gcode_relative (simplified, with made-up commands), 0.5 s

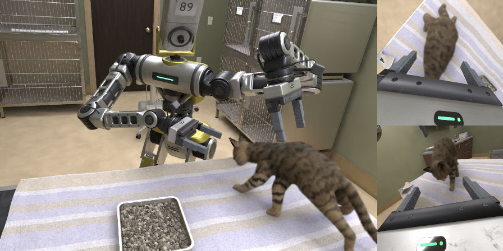R 317 291 113, 2 99 -10, 100 -2 0, 106. L 350 510 231, 11 41 -91, 97 -25 0, 110. Camera 1041 544 522, -82 -38 -43, -45 89 7

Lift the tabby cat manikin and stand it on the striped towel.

T2 G91 G1 X12.6 Y26.6 Z42.3 A13.0 B-3.5 C-0.4 S110.0
